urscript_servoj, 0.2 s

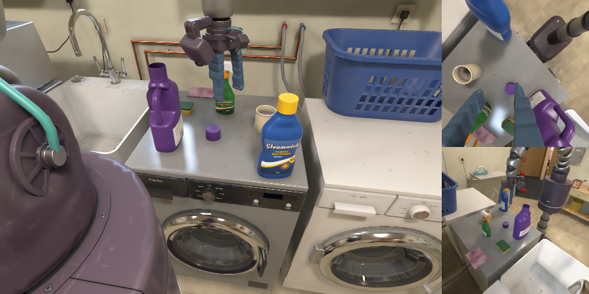R joints -12 16 21 18 -33 19 -58, 584 -108 1058, -2 -1 -100, -83 56 1, 77. Torso joints 386. Camera -53 -215 1397, 76 12 -64, 16 -99 -1
servoj([-0.2138, 0.2822, 0.3669, 0.3125, -0.5746, 0.3338, -1.0173])
rq_move(86)
set_torso([0.386])

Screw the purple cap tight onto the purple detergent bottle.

servoj([-0.2641, 0.3126, 0.3750, 0.3014, -0.5346, 0.3126, -1.3742])
